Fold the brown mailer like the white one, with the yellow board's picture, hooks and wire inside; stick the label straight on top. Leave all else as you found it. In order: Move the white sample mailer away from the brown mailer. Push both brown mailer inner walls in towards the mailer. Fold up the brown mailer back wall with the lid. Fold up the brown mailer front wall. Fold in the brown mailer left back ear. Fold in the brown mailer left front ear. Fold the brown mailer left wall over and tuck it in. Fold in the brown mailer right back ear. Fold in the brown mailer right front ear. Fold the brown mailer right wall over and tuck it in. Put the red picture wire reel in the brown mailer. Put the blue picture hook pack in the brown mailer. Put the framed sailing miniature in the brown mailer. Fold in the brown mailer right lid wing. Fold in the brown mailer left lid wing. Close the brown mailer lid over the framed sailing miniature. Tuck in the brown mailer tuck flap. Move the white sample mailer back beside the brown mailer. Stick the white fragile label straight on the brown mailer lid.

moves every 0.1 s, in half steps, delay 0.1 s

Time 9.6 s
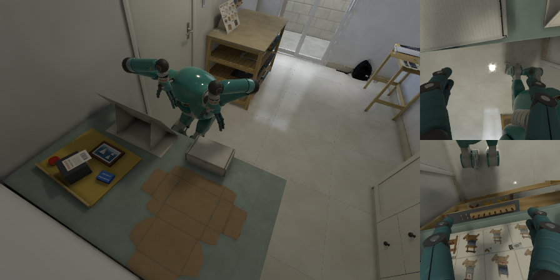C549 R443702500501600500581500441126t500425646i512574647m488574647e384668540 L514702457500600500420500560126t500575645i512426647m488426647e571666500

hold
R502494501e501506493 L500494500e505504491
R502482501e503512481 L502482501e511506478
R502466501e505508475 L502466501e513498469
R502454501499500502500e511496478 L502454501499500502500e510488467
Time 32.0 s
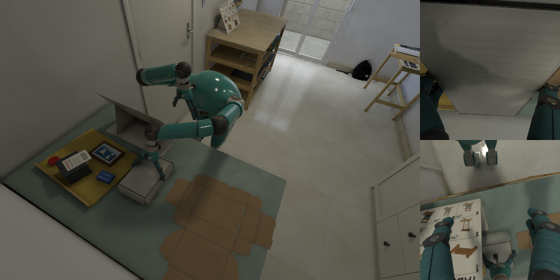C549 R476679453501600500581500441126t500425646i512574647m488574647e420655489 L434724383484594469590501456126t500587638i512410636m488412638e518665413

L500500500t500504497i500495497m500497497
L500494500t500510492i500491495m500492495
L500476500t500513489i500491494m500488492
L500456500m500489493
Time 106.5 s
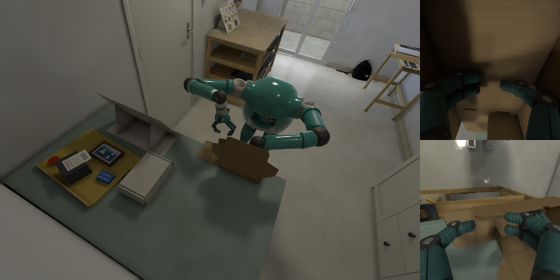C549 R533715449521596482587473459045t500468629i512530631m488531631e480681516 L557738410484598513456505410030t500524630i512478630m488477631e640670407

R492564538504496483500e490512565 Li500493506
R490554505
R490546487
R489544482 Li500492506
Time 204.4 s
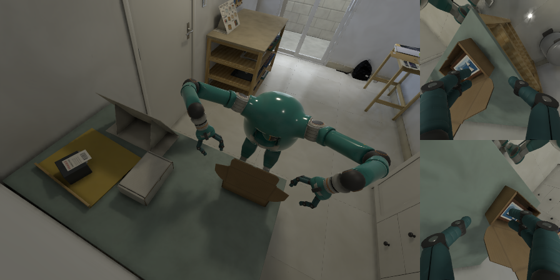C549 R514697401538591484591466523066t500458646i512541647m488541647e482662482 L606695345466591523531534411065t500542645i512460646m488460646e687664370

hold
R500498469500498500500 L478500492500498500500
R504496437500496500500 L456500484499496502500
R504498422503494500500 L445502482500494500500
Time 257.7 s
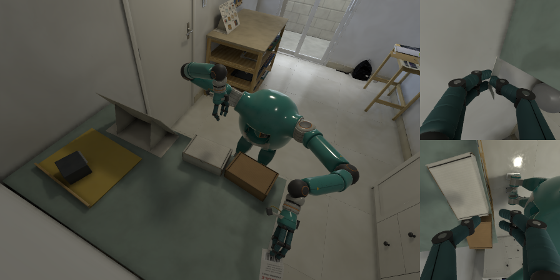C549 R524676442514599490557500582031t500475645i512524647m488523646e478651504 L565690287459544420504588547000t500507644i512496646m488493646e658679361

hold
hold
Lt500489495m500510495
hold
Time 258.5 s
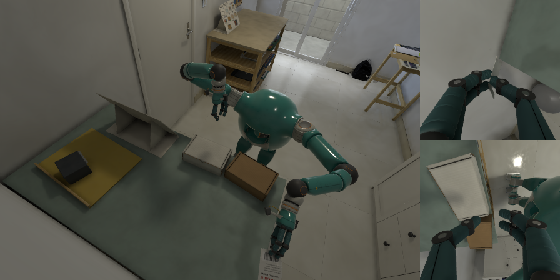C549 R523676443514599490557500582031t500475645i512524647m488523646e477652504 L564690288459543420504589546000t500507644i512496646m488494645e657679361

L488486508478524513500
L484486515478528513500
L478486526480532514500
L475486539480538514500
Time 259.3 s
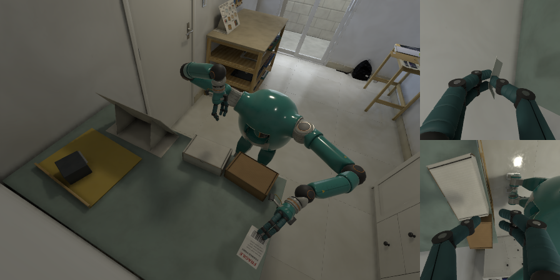C549 R523676443514598490557500582031t500475645i512524647m488523646e477652504 L553683306415509448500598517000t500507644i512496646m488494645e672684364

L476496587490548505500t500485492i500513494m500513494
L485496576493542505500t500483491i500514493m500514493
L490502570495538503500e502452513
R513508479500500497500 L490504586496544499500e501462511
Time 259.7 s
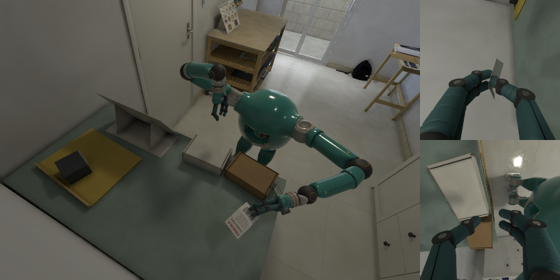C549 R523676443514598490557500582031t500475645i512524647m488523646e477652504 L549682321403504474501599512000t500507644i512496646m488494645e674677367

R532522444499502492500 L492512611495556496500t500486493i500512494m500512494e498468509
R543534419499504489500 L501512622495564493500t500488494i500511495m500511495
R546534413499504489500 L510516621495564488500t500486493i500512494m500512494
R546534416500502487500 L518520618495562485500t500484491i500514493m500514493
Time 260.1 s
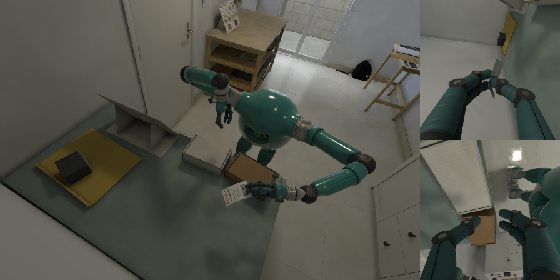C549 R530681430520597490558497581031t500475645i512524647m488523646e478651496 L549684346401507515508599506000t500507644i512496646m488494645e674670369

R547534417499502486500 L526520611494562482500t500483491
R547534417498504487500 L535522598491560479500
R546534416498504487500e523508433 L538522585491556477500e477478499
R535526438 L541520572491550477500e476476500
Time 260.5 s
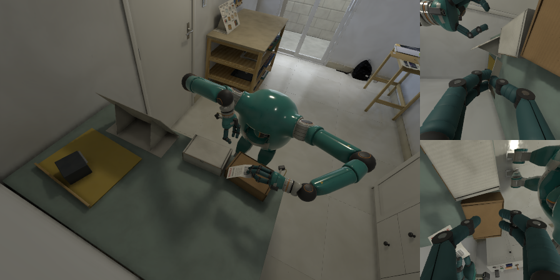C549 R541689410530595489559490580031t500475645i512524647m488523646e483653476 L558690371422524558524597492000t500506644i512496646m488494645e671665369

R516512472 L542516562490546475500
R503500497498500499500 L542514549490542475500
R499498502 L541514538488538477500
L532512522492526482500
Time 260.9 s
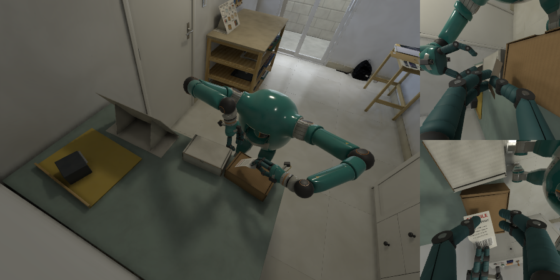C549 R543691406531594489559490580031t500475645i512524647m488523646e485653473 L566693382445539574535591478000t500506644i512496646m488494645e667662369

R500500500 L515504510t500489495i500510495m500510496
L503500503
hold
hold
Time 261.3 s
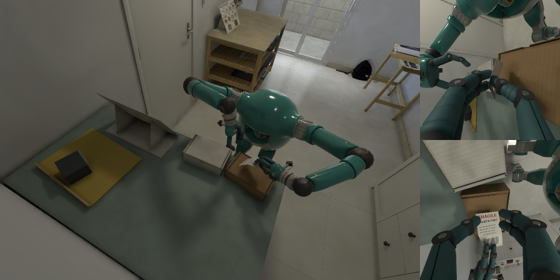C549 R543691406531594489559490580031t500475645i512524647m488523646e484653473 L570694384454544577538588472000t500507645i512496646m488494646e665660369

hold
L500510500
R504506498 L500522500
R526534482 L500526500
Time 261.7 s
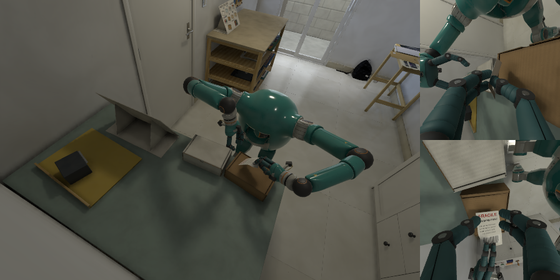C549 R543691406531594488559490580031t500475645i512524647m488523646e484653473 L570697384454544577538588472000t500507645i512496646m488494646e665661369

R548564465 L500526500
R563576454 L507526495498500499500
R563568454 L512526489
R542542470 L515528489497500497500
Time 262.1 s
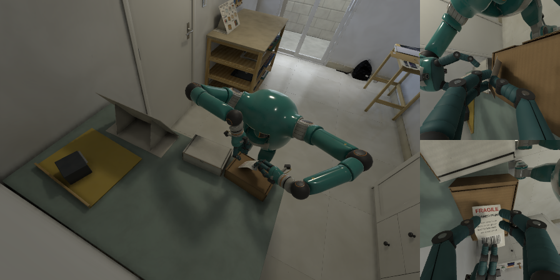C549 R554704399531594489559490580031t500475645i512524647m488523646e488656464 L570701383454545577538588472000t500507645i512496646m488494646e665662368

L515528489497500495500
R500500500 L512526492495500493500
L509528492492500491500e496492502
L508530494486500480500e490486502
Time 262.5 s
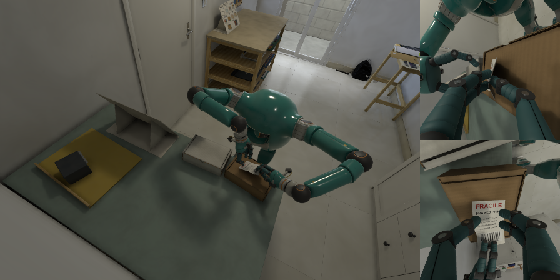C549 R557707396531594489559490580031t500475645i512524647m488523646e491658459 L573708381456549575542586469000t500507645i512496646m488494646e666664368

L505526497481500473500e487490500
L504516498487500481500
hold
L500500500498500499500
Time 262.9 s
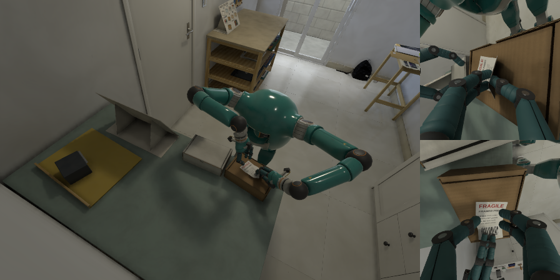C549 R557707396531594489559490580031t500475645i512524647m488523646e490658459 L575712380463561570553576461000t500507645i512496646m488494646e664662368

hold
hold
L500500500
L500500500500496500500
L502500501500488500500
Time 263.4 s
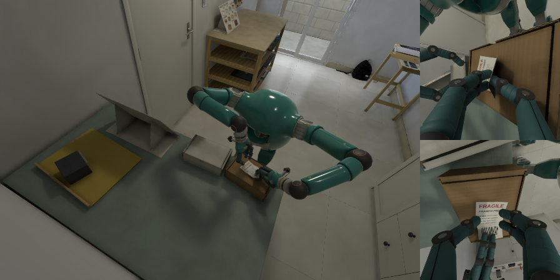C549 R557707396531594489559490580031t500475645i512524647m488523646e490658459 L575712380463562570553575461000t500507645i512496646m488494646e664662368

L505500504500480500500
L505500504500478500500
L503500503500482500500
hold
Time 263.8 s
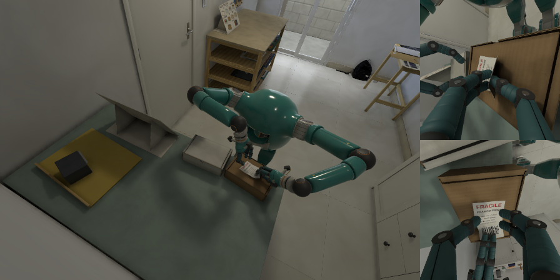C549 R557707396531594489559490580031t500475645i512524647m488523646e490658459 L575712381454562564558575469000t500507645i512496646m488494646e671662370

hold
hold
R516526487
R529550478
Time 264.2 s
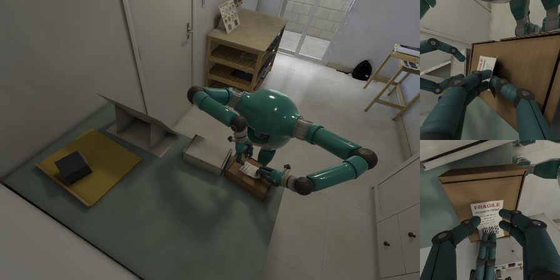C549 R557707396531594489559490580031t500475645i512524647m488523646e490658459 L575712381453562563559575470000t500507645i512496646m488494646e672662370

R524548481
R509530492 Lt500491496i500507497m500508497
R503520500 L499498502t500497499i500503499m500503499
R503518500 L497496503t500501500i500499500m500499500
